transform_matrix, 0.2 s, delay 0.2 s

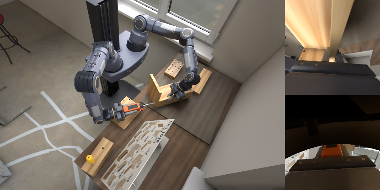R 396 -301 84, 56 83 0, -83 56 -2, 42. L 529 -97 78, -29 -45 -85, 85 -53 0, 16. Base. Camera 653 -681 970, -26 47 -84, 79 60 9
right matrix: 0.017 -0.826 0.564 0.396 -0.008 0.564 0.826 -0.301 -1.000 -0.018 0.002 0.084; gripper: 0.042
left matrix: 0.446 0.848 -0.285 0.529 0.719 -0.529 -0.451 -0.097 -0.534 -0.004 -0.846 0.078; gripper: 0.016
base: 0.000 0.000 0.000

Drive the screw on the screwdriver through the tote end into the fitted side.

right matrix: -0.001 -0.831 0.556 0.403 0.000 0.556 0.831 -0.285 -1.000 0.001 0.000 0.085; gripper: 0.032
left matrix: 0.462 0.836 -0.295 0.519 0.693 -0.549 -0.467 -0.110 -0.553 0.011 -0.833 0.079; gripper: 0.000
